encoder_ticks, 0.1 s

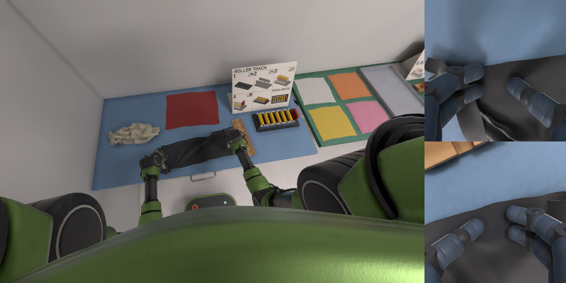R joints -9 -4 83 -16 -41 -154, 484 -180 818, 0 0 -100, -99 15 0, 24, tips 0 -21 145, 12 20 146, -12 20 147. L joints 6 -15 93 15 -40 157, 412 237 817, 0 0 -100, 99 -16 0, 24, tips 0 21 145, 12 -20 147, -12 -20 147. Torso joints 781. Base. Head -9 66. Camera 90 -9 1764, 40 -6 -91, -15 -99 0
1951,1998,2991,1862,1585,293,24,0,-21,145,12,20,146,-12,20,147,2114,1874,3103,2219,1598,3830,24,0,21,145,12,-20,147,-12,-20,147,781,0,0,2048,1951,2797

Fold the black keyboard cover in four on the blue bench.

1951,1993,3002,1865,1579,290,25,0,-22,146,12,20,146,-12,20,147,2114,1875,3100,2219,1600,3828,25,0,21,146,12,-21,147,-12,-21,147,781,0,0,2048,1951,2797
